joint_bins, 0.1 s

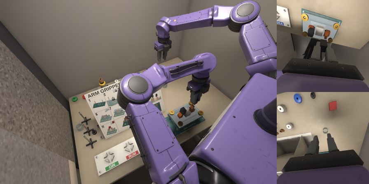R joints 127 34 40 78 101 88 16, 589 -280 232, 0 0 -100, -29 -96 0, 30. L joints 108 -10 83 96 -34 -95 -63, 256 -154 206, -16 5 -99, -23 -97 -1, 20. Torso joints 829. Base. Camera 147 298 747, 51 -40 -77, -68 -73 -7

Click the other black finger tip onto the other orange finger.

128 128 128 128 128 128 128 81 128 127 128 127 129 127 127 1 128 128 128 128
